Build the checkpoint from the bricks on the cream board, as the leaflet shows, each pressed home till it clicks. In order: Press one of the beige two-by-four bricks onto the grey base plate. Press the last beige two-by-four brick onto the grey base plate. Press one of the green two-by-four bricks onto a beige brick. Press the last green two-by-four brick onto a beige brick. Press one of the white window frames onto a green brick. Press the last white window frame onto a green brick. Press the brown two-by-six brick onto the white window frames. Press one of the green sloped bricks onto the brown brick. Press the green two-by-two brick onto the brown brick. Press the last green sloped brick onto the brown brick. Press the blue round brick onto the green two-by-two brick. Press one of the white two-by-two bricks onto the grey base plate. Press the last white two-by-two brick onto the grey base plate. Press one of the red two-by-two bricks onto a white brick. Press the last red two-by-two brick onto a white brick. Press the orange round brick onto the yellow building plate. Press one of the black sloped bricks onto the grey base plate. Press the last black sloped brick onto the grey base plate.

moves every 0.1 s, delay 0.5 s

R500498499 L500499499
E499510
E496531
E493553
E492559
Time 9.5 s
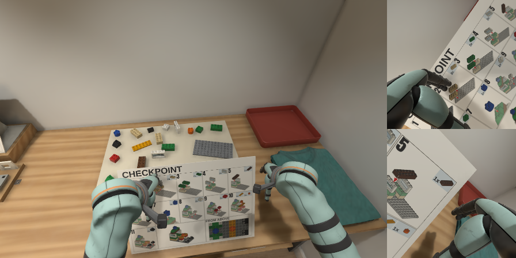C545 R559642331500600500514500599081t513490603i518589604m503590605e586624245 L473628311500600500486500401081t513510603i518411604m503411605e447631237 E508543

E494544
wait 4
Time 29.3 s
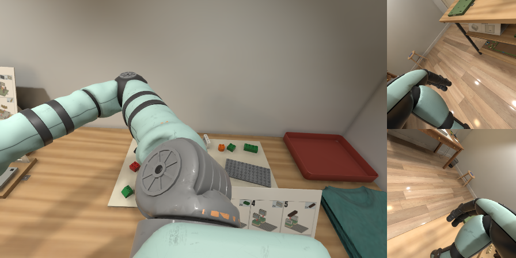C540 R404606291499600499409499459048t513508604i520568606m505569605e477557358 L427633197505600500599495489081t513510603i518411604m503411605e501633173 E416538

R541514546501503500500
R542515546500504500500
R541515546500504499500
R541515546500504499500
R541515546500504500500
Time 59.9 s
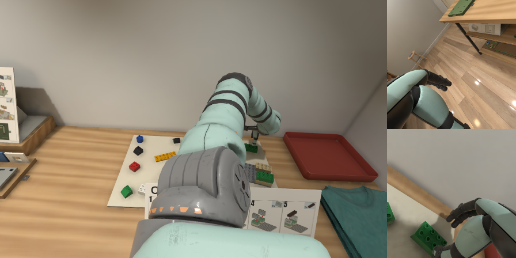C540 R580647415499600500528500596043t513512604i520567605m505567605e530558359 L426633197505600500599495489081t513510603i518411604m503411605e501633172 E416538

hold
hold
R499498498
hold
hold
R499498499
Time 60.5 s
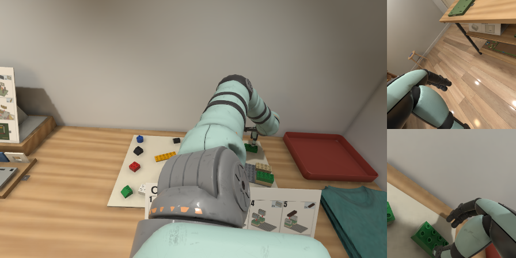C540 R580647415500600500528500596043t513512604i520567605m505567605e530558359 L426633197505600499599495489081t513510603i518411604m503411605e501633173 E416538

hold
R499502499
R498508499
R497513499
R498514499
R500512498t500505500i500495500m500495499
R500509499m500495499
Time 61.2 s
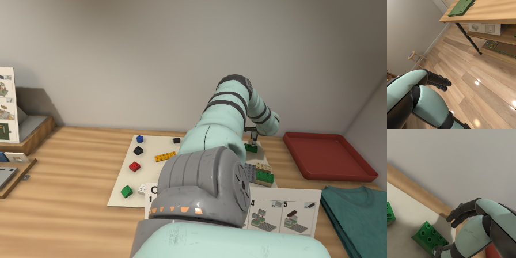C540 R580648415500600500528500596043t513512604i520567605m505567605e530558359 L426633197505600499599495489081t513510603i518411604m503411605e501633173 E416538

R499505499t500505500i500495500m500495500
Rt500504500i500496500m500496500
Rt500504500i500496500m500496500
Ri500496500m500495500
R500492499t500499500i500496500m500498500
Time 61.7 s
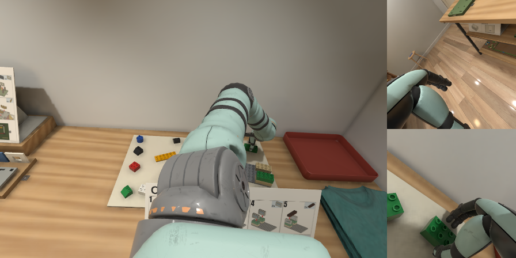C540 R580655415500600500528500596037t513514604i520564605m505564605e532564358 L426633197505600499599495489081t513510603i518411604m503411605e501633173 E416538

R500482498t500502500i500499500m501500500
R501474488t500509499i499498500m500498499
R504470471t501515497i499496499m500495498
R507475456t501515497i499494499m500494498
R509484447499499500500t501515496i499492498m500492497
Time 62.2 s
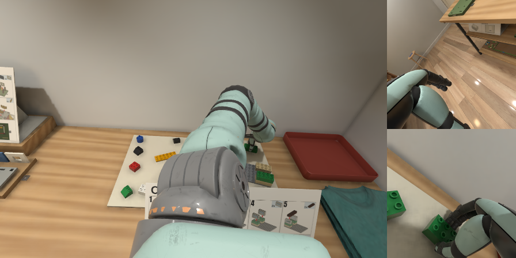C540 R579655415500600500528500596030t513517604i520559605m505559605e532564358 L426633197505600499599495489081t513510603i518411604m503411605e501633173 E416538

R510493447
R509500453m499492498
R506506466
R503510482
R501509492
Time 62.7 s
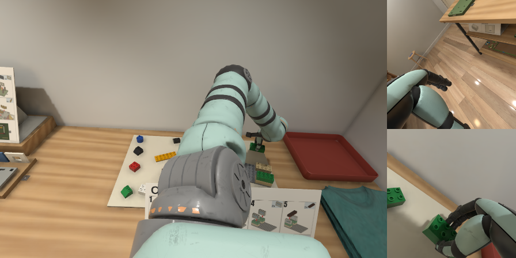C540 R583643398500600501527499596027t513520604i520559605m506559605e528550359 L426633197505600499599495489081t513510603i518411604m503411605e501633173 E416538

hold
R499499499
hold
hold
R499501499501499500500e498506501
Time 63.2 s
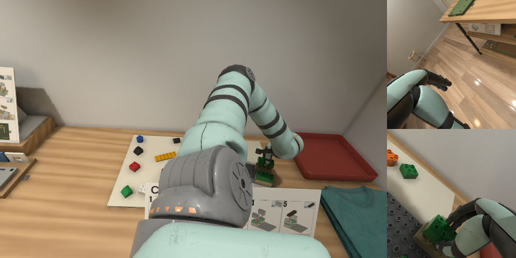C540 R585647383500600500527500596027t513520604i519559605m505559605e530552359 L426633197505600499599495489081t513510603i518411604m503411605e501633173 E416538

R498503499e501506500
R498503500501499500500e501505500
R499502499e500504500
R499500499
hold
hold
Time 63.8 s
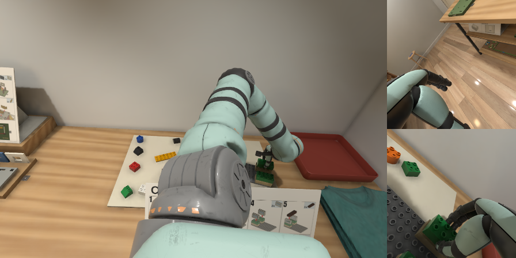C540 R585648383500600501526499597027t513520604i519559605m505559605e530554359 L426633197505600499599495489081t513510603i518411604m503411605e501633173 E416538

R499503499t501518495i500490498m500490497
R499507499t503529489i499485495m500485494
R499510499t503534486i498482494m500483493
R499513499
R499513499t504534486
hold
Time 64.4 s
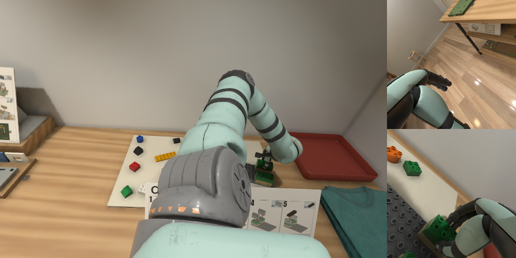C539 R585649383500600501525499597027t513520604i519559605m505559605e530555359 L426633197505600499599495489081t513510603i518411604m503411605e501633173 E416538

hold
R499505499500500500500t503526491i499487497m499487496
R499500499t501509498i500495499m500495499
R499499499t500499500i500501500m500500499
R499499499t500499500m500501500
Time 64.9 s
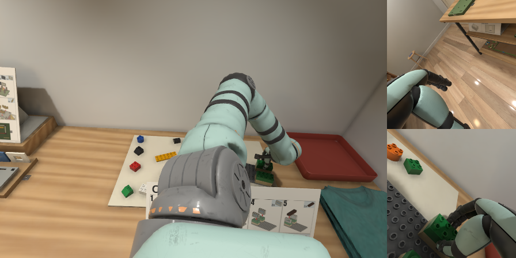C539 R586651384500600502525498597025t513521604i519558605m506558604e532557360 L427634197505600500599495489081t513510603i518411604m503411605e501633174 E416538

Rt500499500i500502500m500502500
R499496499i500501500m500501500
R498487500t500497500i500504500m500504500
R494477503500499500500t500489500i500510500m500510500
R478474512500495500500t500483499i500515500m500515500
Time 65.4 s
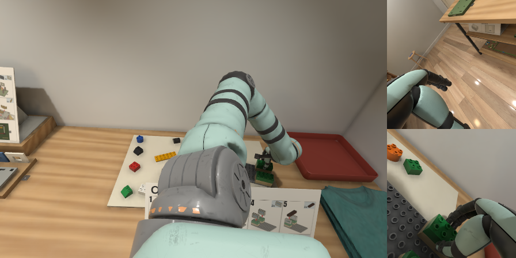C540 R585650383500600502525498597029t513518604i520560605m506560605e531556359 L426633197505600499599495489081t513510603i518411604m503411605e501633173 E416538

R461477523500490500500t500482500i500517500m500517500
R450484530499488500500t500486500i500514500m500514500
R445491534499487500500i500508500
R444495535500486500500t500497500
R444497535500486500500
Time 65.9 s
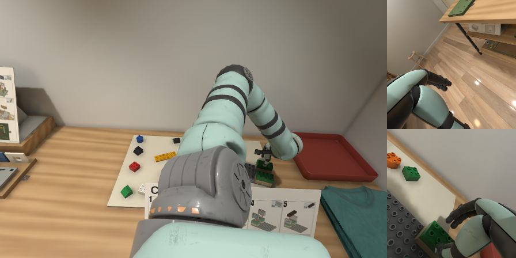C540 R581643386500600502522498597048t513509604i520570605m506570605e526549360 L426633197505600499599495489081t513510603i518411604m503411605e500633173 E416538

R444499535499486501500
R446500534499487501500
R451502530500488500500
R459505525500490500500
R473508516500493501500
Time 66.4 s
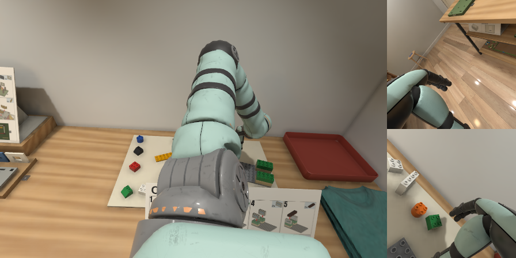C540 R552639405501600501497499600076t513495604i520584605m506583605e516538359 L426633197505600499599495489081t513510603i518411604m503411605e501633173 E416538

R486510508
R495506502501499500500
hold
hold
hold
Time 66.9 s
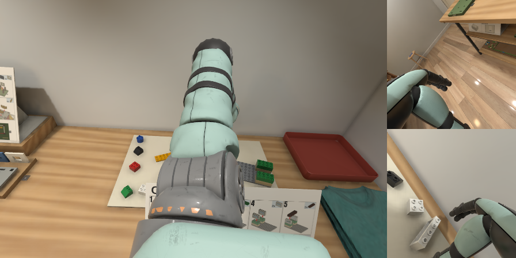C540 R528642420500600499477501597076t513495604i520584605m506583605e515539360 L427633197505600499599495489081t513510603i518411604m503411605e501633172 E416538

hold
R499506499
R499513499
R499515499
R499514498t500503500i500498500m500497500
R500510499t500505500i500495500m500495500
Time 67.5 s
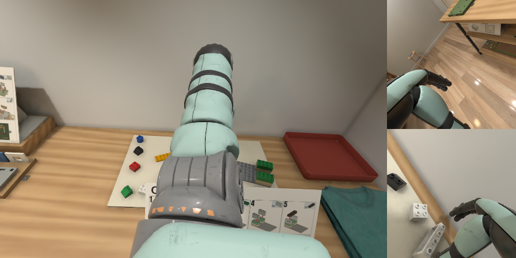C540 R527644421500600500476500597076t513495604i520584605m506583605e515541360 L426633197505600500599495489081t513510603i518411604m503411605e501633173 E416538

R500507499t500505500m500495500
Rt500505500i500496500m500495500
Rt500505500i500496500m500495500
Rt500505500i500496500m500495500
R500497499t500501500i500496500m500499500
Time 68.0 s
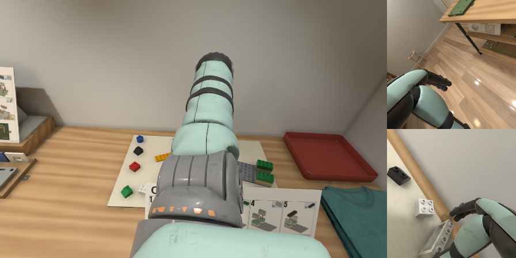C540 R526651420500600500476500597073t513497604i520582606m506582605e517548361 L426633197505600499599495489081t513510603i518411604m503411605e501633172 E416538

R501487498t500503500i500499500m500499500
R505477495500498500500t500509500i500498500m500496500
R519473488500490500500t500516500i500495501m500493500
R533474480500483500500t500517499i500493500m500492499
R542480474499479500500i499491500m500491499
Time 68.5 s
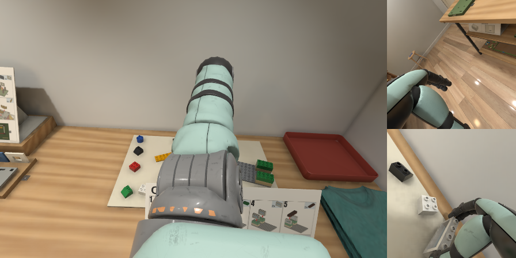C540 R526653421500600500476500597061t513502604i520576605m506576605e517548361 L426633197505600499599495489081t513510603i518411604m503411605e501633172 E416538

R546486471499477501500m499490499
R548490471500476501500t501516499
R549491471500475500500
R549492470499475500500
R548494470499476500500
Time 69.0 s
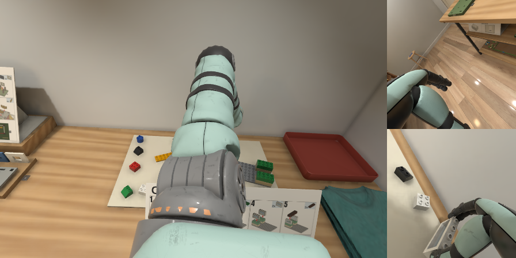C540 R536641415501600501459500591059t513505604i520576606m506576605e518542360 L427633197505600499599495489081t513510603i518411604m503411605e501633173 E416538

R548495470500476500500
R547496471500476500500
R541498474500479501500
R533502479500483500500
R521506486500489500500
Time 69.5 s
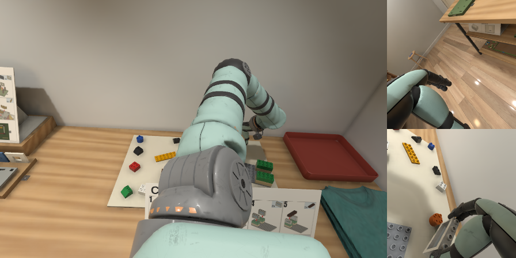C540 R562637399500600500423500564059t513504604i520575605m505575605e532552358 L426633197505600500599495489081t513510603i518411604m503411605e501633172 E416538

R509508492501495500500
R502505497
R499501499
R499499499500500499500
R499498499
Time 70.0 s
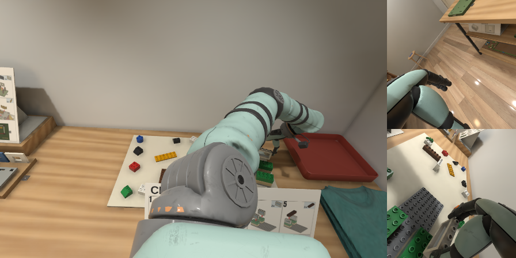C540 R584637386500600500404500530059t513504604i520575605m505575605e552565348 L426633197505600500599495489081t513510603i518411604m503411605e500633173 E416538

R499498499
R499500498502498500500
R499503497503497500500
R499503497502498500500
R498502498
